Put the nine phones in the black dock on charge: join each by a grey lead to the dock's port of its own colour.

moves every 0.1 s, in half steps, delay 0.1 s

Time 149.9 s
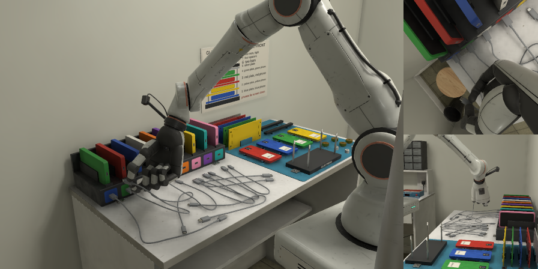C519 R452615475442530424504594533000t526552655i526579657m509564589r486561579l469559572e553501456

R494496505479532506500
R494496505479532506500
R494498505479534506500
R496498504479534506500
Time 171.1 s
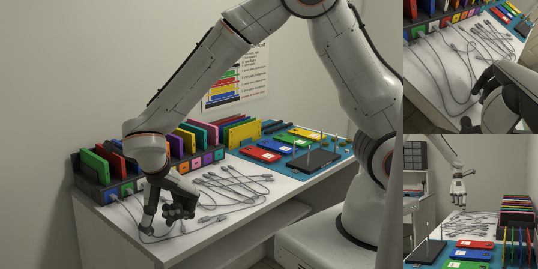C519 R473633454480598491557519580032t522529660i523603661m509562605r486557594l470555585e548496423

R513476583511530491500t501510497i501490498
R515488593511532489500i501491500
R515498593513534489500
R513508585513534489500t501503500i501495500
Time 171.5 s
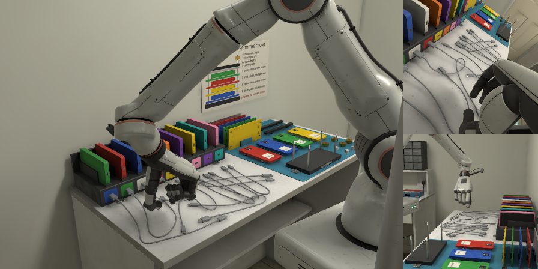C519 R476629472486599501574510566014t524541655i525590657m509562605r486557594l470555585e545498429

R510514569511534491500t501503500
R509522543507528493500t500497499i500498499
R506528521504520494500t500504497i501492496m500500498r500500498l500500498
R504520506502512496500t500501500i500499500m500500501r499500500l501500500
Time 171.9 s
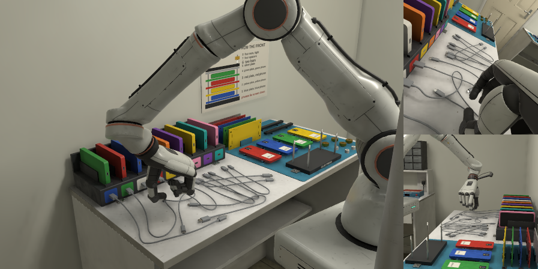C519 R479633485494599509588501548011t524542654i526586657m509562605r486557594l470555585e536506436

Rt500502500i499500500m500500501r500500501
Rt501507498i501496498m500500498r500500498l500500499
Rt500502501i500501501m500501500r500500501l500500501
R500502502t500502500i500499500r500501500l500500499
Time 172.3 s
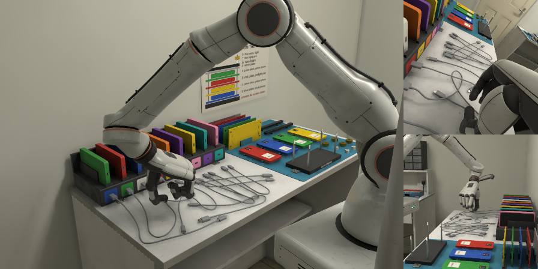C519 R479634486496599510589500545003t525548653i526582655m509561604r486557592l470555584e533509437

R490518521500504502500t500499502i499504502m500500502r500500501l500500501
R483532539500506502500
R487534531500504500500
R497526510
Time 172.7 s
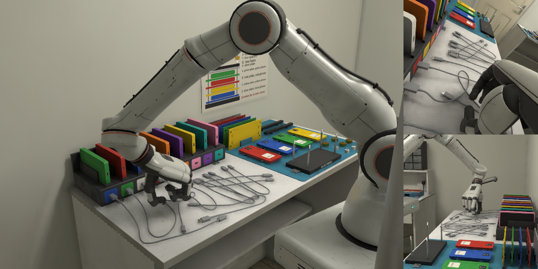C519 R476639491496599509591500542005t525547655i525586657m509562606r486557594l469555584e530513440

R502516498
R504512498
R502508500
R502506500
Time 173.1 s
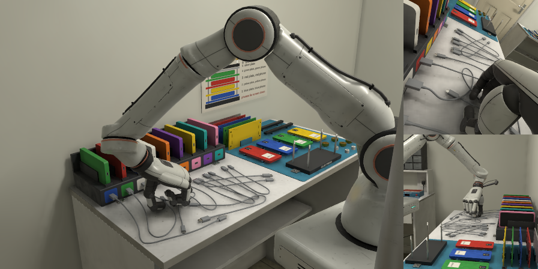C519 R476643491496599510591500542005t525548654i526586656m509562606r486557594l469555585e528516441

Rt499500500
R502506500
Rt499499501
Ri499501501
Rt500502501i500498501
R504504500t500504501i500496501
R504502498498500500500
Rt500503500i500496500
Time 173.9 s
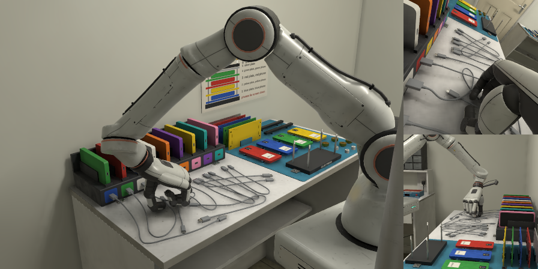C519 R476643492495599510591500542002t524550654i526584656m509562605r486557594l469555585e528516441

R502500500t500503500i501495500
hold
Rt500503500i500496500
Rt500503500i500496500
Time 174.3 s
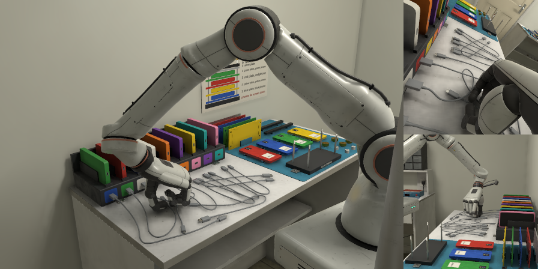C519 R476643492496599509591500542000t525553654i526579656m509561605r486557594l469555585e528516442

Rt500503500i500496500
Rt500503500i501496500
Rt500504500i501496500
R502500498i501496500
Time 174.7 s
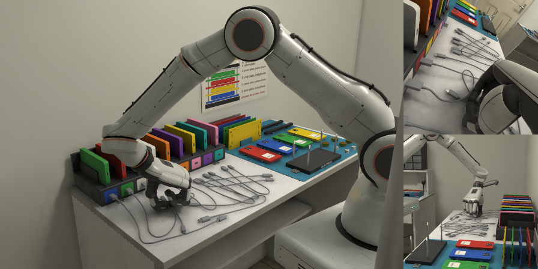C519 R476643492496599509591500542000t525557654i527575656m509561605r486557594l469555585e528516442

Rt500504500i500499500
R502500498t500503498i500496498m500500499
R502496496t501513493i502487492m500500496r500501497l501501497
R505492492t503522486i504478485m500499495r500500496l501501496
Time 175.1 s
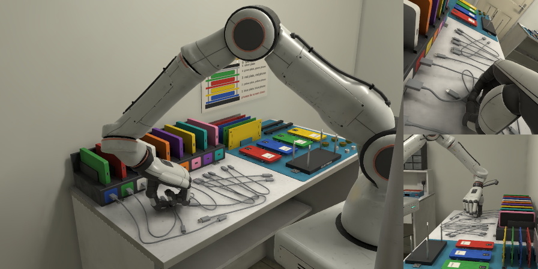C519 R476643491496599509591500542000t525558655i527575657m509561605r486557593l469555584e528516441

R502490478500498500500t504528481i506473480m500500495r500500496
R501492466500496500500m500500495r500500496l501501496
R499496458500496500500t504528482m500500495r500500496
R499498460500496500500m500500496r500501496l501501497
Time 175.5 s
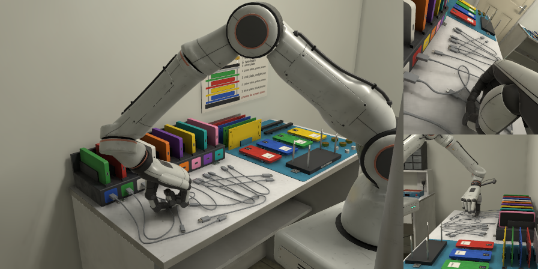C519 R476642486496599509590500544000t525558654i527574657m509561598r486557588l470557579e529514439

R497498460500494500500m500500496r500501496l500501497
R499498458t504524485i505476484m500500496r500501496l500501497
R499498458500496500500t503520488i504480487m500500496r499501496l500501497
R499498462498496500500t502516491i503484490m500501496r499501496l500501497
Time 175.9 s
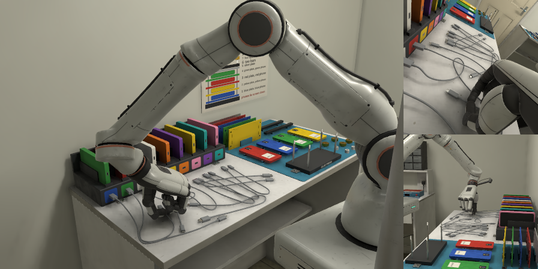C519 R475642477495599509588500547000t525558655i527574657m509561592r486558583l470558575e529513435

R500498476t502513493i503487492m500501496r500501496l500501497
Rm500502498r500502497l500501498
Rm500502499
Rr499502500
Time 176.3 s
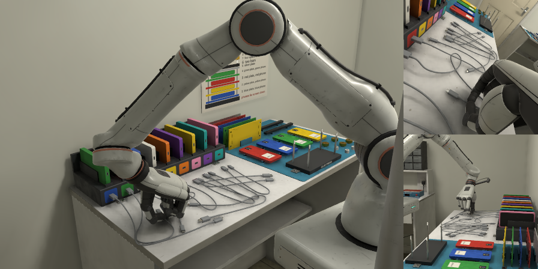C519 R474642473495600509588500548000t525558655i526574657m509563588r486560579l469560572e529512432

hold
Rm500500501
R502498500502500502500t501506495i501494495m500500503r500499502l501499502
Rt500492500i499508498m500496508r500497509l502497508
Rt500484500i498517500m500495511l501498508
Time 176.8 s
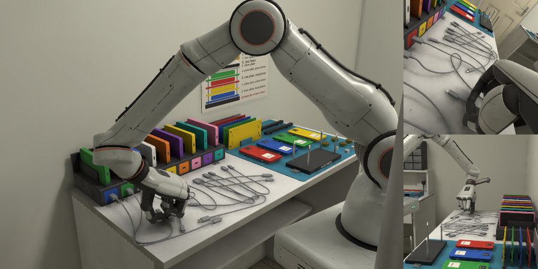C519 R474642473495599509588500548000t525558655i526574657m509564589r486561580l469560572e529512432

Rt500482501i498518501m499499512r500498511l501497509
Rt500489501i499511501
Rt500496500i500503500m500502505r500500503l500499504
Rm500501503r500500502
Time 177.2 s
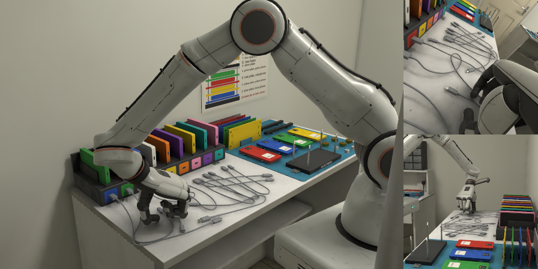C519 R474642473495599509588500548015t525541655i525593657m509561603r486557592l470556583e529512432

Rr500500501
Rt500501500
hold
R502496500
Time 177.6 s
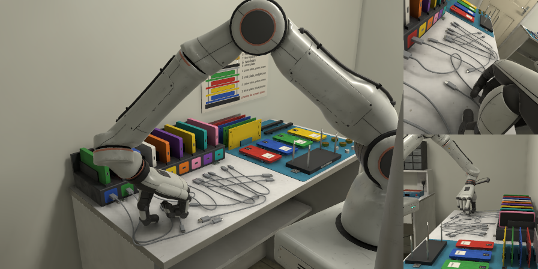C519 R474642473495599509588500548016t525540655i525593657m509562605r486557594l469556585e529512432

R502492500
R500480506500500498500
R495470512502500494500
R493466513502500494500
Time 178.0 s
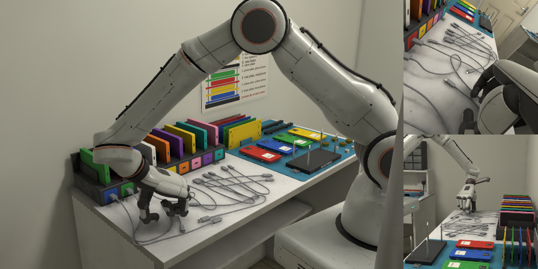C519 R474640474495599509588500548015t525541655i525593657m509562605r486557594l469556585e529511432

R493470511502500494500
R497480508
hold
hold
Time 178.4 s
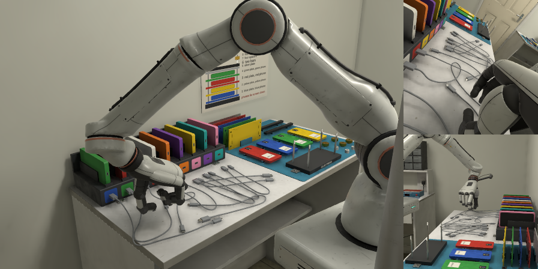C519 R473634476499599511588496548015t525541655i525593657m509562605r486557594l469556585e529512432

R502500500
hold
hold
hold
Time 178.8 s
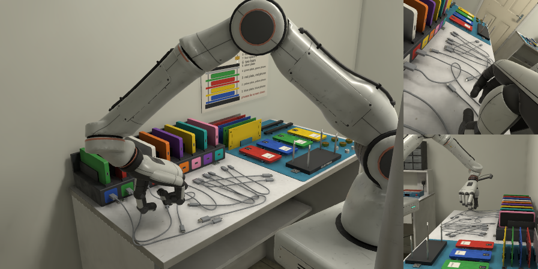C519 R473634476499599511588495548015t525541655i525593657m509562605r486557594l469556585e529512433

hold
R502498504502502500500t500503500i500496500
R504504520506512500500t500503499i500496499m500500499
R507510537508522501500t501512496i502488495m500500496r500500497l501500497
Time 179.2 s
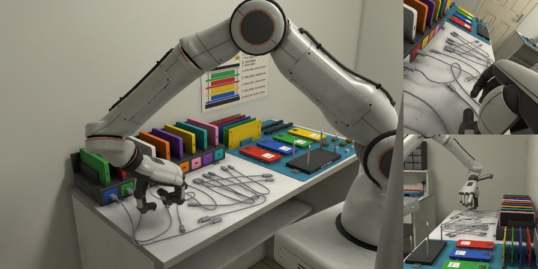C519 R473634477499599511588495547014t525541655i525592657m509562605r486557594l469556585e529512433

R508514545508526503500t500502500i500498500m500500501r500500501l501500500
R506512545510526503500t500505498i501493498m500500499r500500499l501500499
R507510543510528503500t499496502i499504502m500500502r500500502l500500501
R505512539510524503500m500500501l500500501
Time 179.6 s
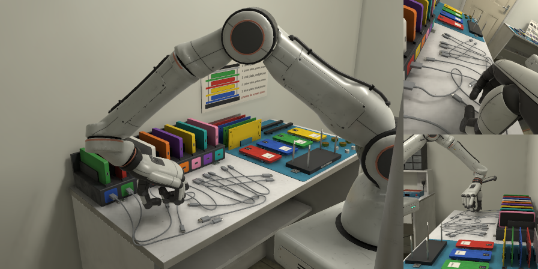C519 R474637486501598518595494530004t525548653i526586655m509562604r486557593l470556584e525518438

R506516525506514502500i499504502r500500501
R504520506502504500500
R502516500
R502512500
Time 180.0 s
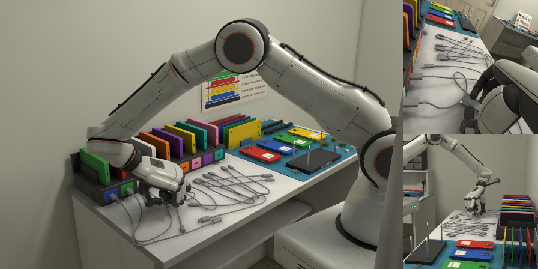C519 R474640491502598522598494519008t524545654i525588657m509562605r486557594l470556585e523522441

R502508500
R502506500
hold
hold
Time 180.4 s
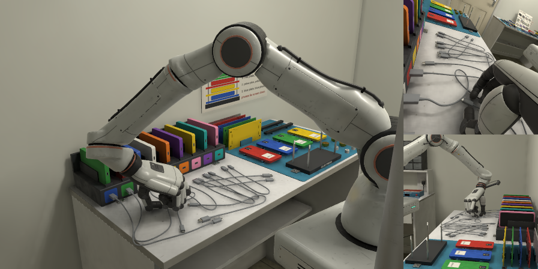C519 R474643492502598522598493519008t524546654i525588657m509562605r486557594l470556585e522524442

R504500500t500505501i500497500
R506502500500502500500t500506501i500495500
Ri500495500
R506502500500502500500t500503500i501495500
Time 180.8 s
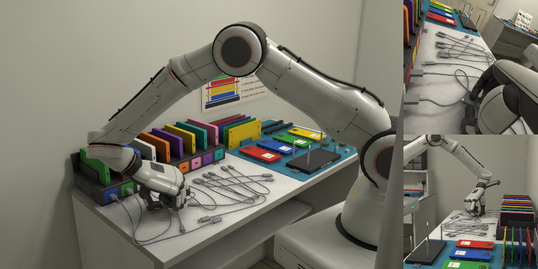C519 R474643492502598522598494518002t524550654i525585657m509561605r486557594l470556585e522524442

Ri501495500
Rt500502500i501494500
Rt500498500i500499499
Rt500501499i500498498m500500499r500500498l500500498
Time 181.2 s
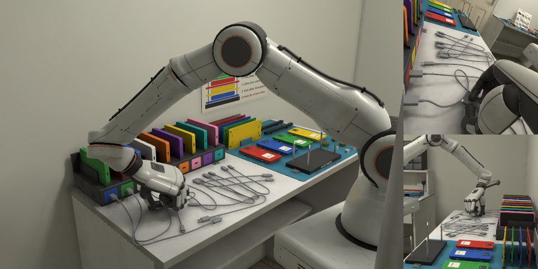C519 R475643492502598522598494518000t524552654i526581658m509561605r486557594l470556585e522524442

Rt500503498i500496497m500500495r500500496l501500496
R502502498t501504498r500500496
Rt501505499i501495498m500500495r500500496l501501496
Rt501506498i501494497m500500496r500500496l501501496
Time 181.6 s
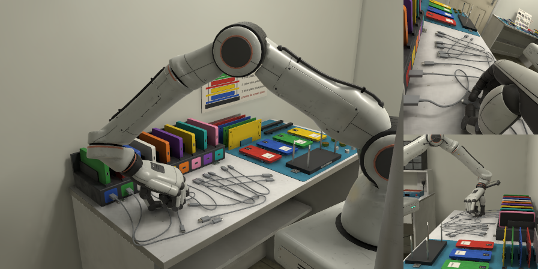C519 R475643492502598522598494518000t525552653i526580656m509562600r486557590l470556581e522524442

R505498492t500507498i501493497m500500496r500501496
R507494485m500500496r500501496l500501497
R507486483t501507497m500500496r500501496l500501497
R505478486500498504500t501505498i501495498m500500496r500501496l500501497
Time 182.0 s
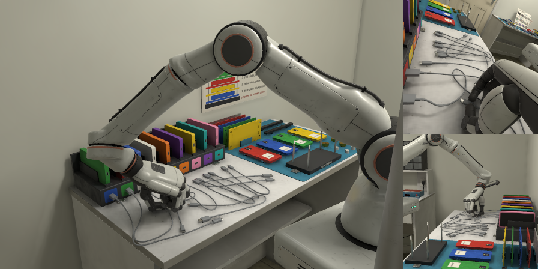C519 R475643490502598522598494518000t524552654i526580656m509562595r486557585l470557577e522523441

R503476492499496512500t501504498i501496498m500500496r500501496l500501497
R500474498496492520500t501503499i501497499m500501497r499502498
R498470500494490526500t501504498i501496498m500502498r499502498l500501499
R496468498493488532500t500503499r499502499
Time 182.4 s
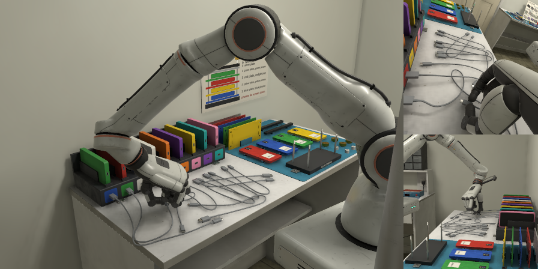C519 R474638489491598520597505522000t525552654i526580657m509562590r486559581l469559573e528515439

R494470496493488534500t500504498
R493470493491488533500t500505498i500495498r500501499
R490470495489488531500t501506497m500500499r500501499l500500499
R486472495487488531500t501507497i501494497
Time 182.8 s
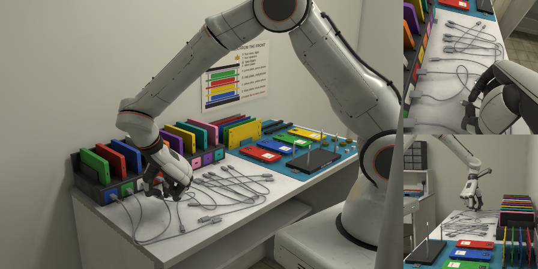C519 R471632487466593513591530530000t524552654i526580657m509564590r486560580l469559573e541502437

R486474495487490531500i501493496
R485476493485490533500t501508497
R483476493485488533500i502492496
R481476492485488531500
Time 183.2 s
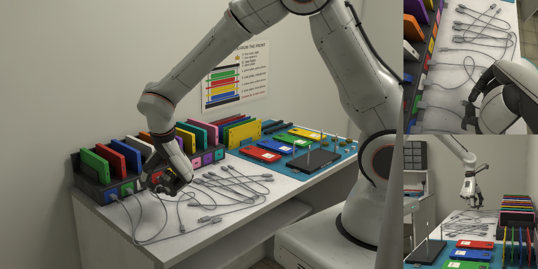C519 R466626485444583501578553533000t524552654i526580657m509564589r486561580l469559572e552495437

R481476492485490531500
R478478494485490533500
R477478492483490531500
R475478492483490531500
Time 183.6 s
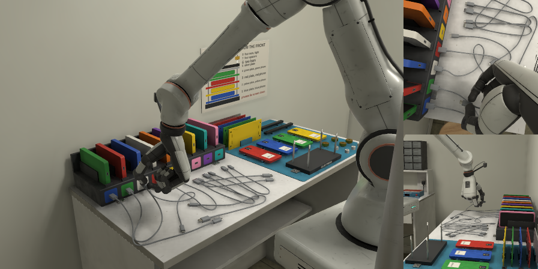C519 R460621483426567489561573531000t524552655i527580657m509564589r486561580l469559572e560491437

R474480494481490531500
R476484494480490528500
R476486496478490528500
R478488496478490528500t502509496
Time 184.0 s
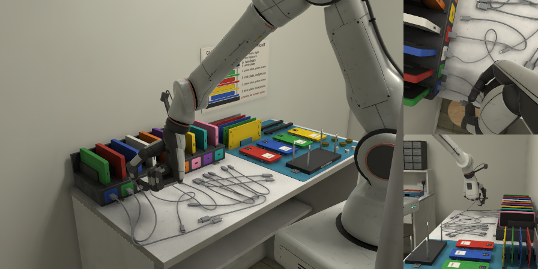C519 R453616481415548476542587524000t524552655i527580657m509564589r486561580l469559572e562491440

R480490498477490530500
R484492499476492530500
R488498499476494530500
R490498499479494530500
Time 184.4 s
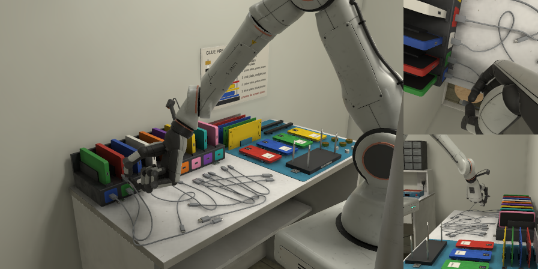C519 R448613480410524465522597510000t525552655i527580657m509564589r486561580l469559572e560494446

R494500502484496527500
R498500502488498521500
R502498500493500511500
Rt501507496i500493497
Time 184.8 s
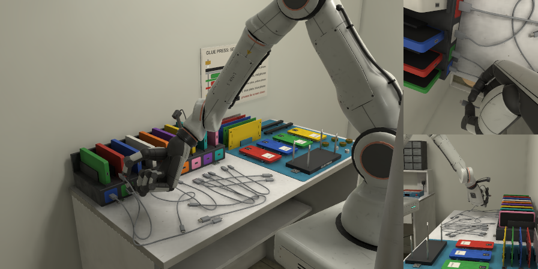C519 R447613480408506462506600500000t525552655i527580657m509564589r486561580l469559572e557498453

Rt501505497i500496498
Rt501504498i500497499m500500501l501500501
Rr500500501
Rm500500502
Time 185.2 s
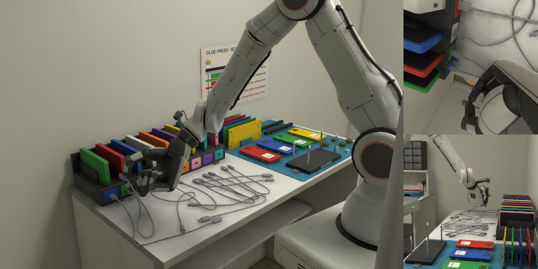C519 R447613480408505462505600499000t525552654i526580657m509564589r486561580l469559572e557498454

Rl501499501
R500498498
hold
hold
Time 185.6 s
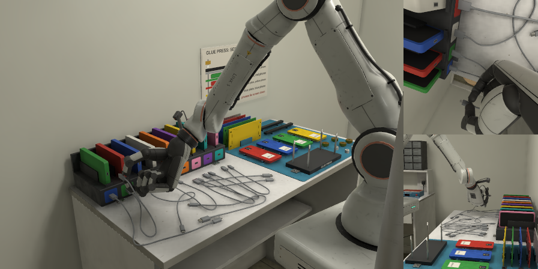C519 R447613480408505462505600499000t525552654i526580657m509564591r486561581l469558573e556499454

hold
hold
hold
hold
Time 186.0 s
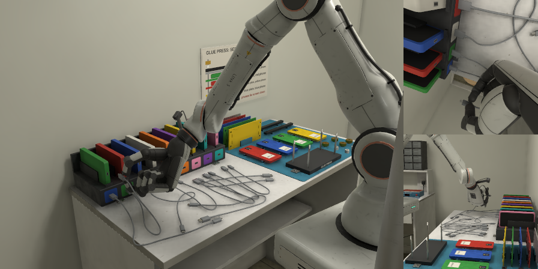C519 R447613480408505462505600499000t525552654i526580657m509564591r486561581l469558573e556499454

hold
hold
hold
hold
